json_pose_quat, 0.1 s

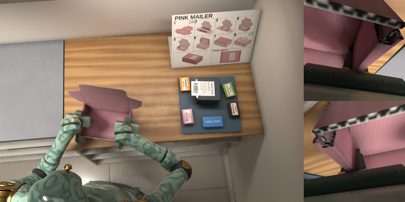R 471 -113 872, 47 0 -88, 1 100 0, 10. L 476 117 869, 47 0 -88, 1 100 0, 9. Base. Camera 132 -261 2306, 31 4 -95, 14 -99 1
{"right": {"position": [0.471, -0.113, 0.872], "rotation": [0.242, 0.005, 0.970, 0.000], "gripper": 0.010}, "left": {"position": [0.476, 0.117, 0.869], "rotation": [0.242, 0.004, 0.970, 0.000], "gripper": 0.009}, "base": [0.000, 0.000, 0.000]}

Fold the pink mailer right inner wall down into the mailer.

{"right": {"position": [0.471, -0.113, 0.862], "rotation": [0.240, 0.005, 0.971, 0.001], "gripper": 0.008}, "left": {"position": [0.477, 0.117, 0.868], "rotation": [0.245, 0.006, 0.969, 0.001], "gripper": 0.000}}
